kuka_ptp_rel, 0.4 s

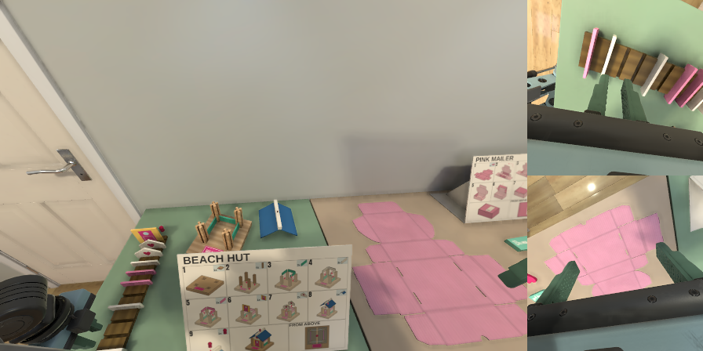R joints 11 80 28 122 92 -112 30, 324 -468 333, 1 -1 -100, 1 100 -1, 110. L joints 94 101 -114 137 62 -63 -31, 215 421 107, 0 -1 -100, 96 28 0, 20. Torso joints 470. Base. Head 5 38. Camera 157 8 662, 79 7 -62, 9 -100 0

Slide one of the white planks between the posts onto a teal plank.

R: PTP_REL {A1 0.01, A2 -0.26, A3 0.30, A4 0.10, A5 -0.06, A6 -0.32, A7 -0.02}
L: PTP_REL {A1 -4.35, A2 -2.45, A3 -4.75, A4 -3.47, A5 -6.85, A6 7.32, A7 -2.69}
